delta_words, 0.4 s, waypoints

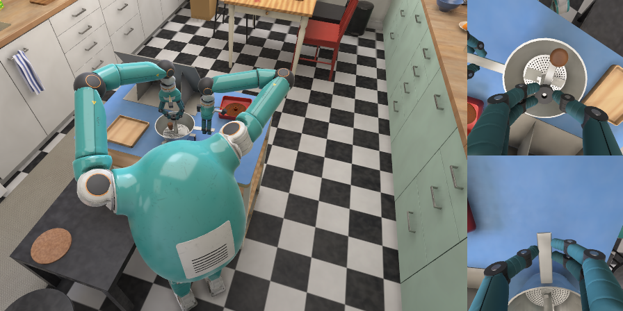R -86 944 970, -1 100 1, -13 1 -99, 17, tips 0 -18 145, 12 17 145, -12 17 146. L -241 886 989, 1 100 -1, -99 1 -16, 20, tips 0 19 145, 12 -16 147, -12 -18 146. Base. Camera 1031, 2 76 65, 100 -3 0

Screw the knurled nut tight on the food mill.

R right 0 close 15t500512495i500490496m500492498 L away 2 cw 52 close 15t500474487i500521491m500520492 B500500500
